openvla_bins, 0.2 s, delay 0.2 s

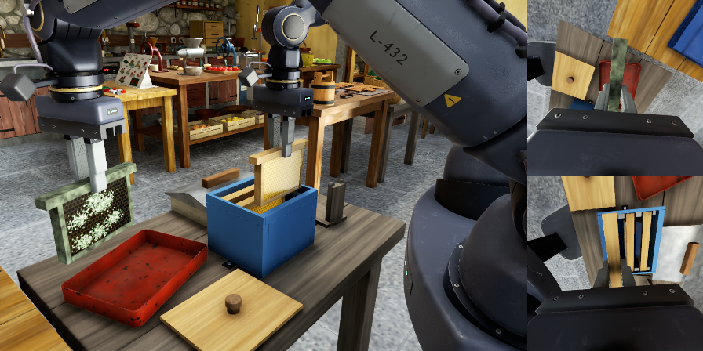R 33 -51 736, -2 93 36, -76 -24 60, 19. L -249 8 542, -2 93 35, -92 -16 35, 19. Base. Camera 452, 2 -93 -36

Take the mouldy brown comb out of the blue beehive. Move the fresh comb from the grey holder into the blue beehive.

127 150 137 128 128 128 0 128 128 128 128 128 128 0 128 128 128
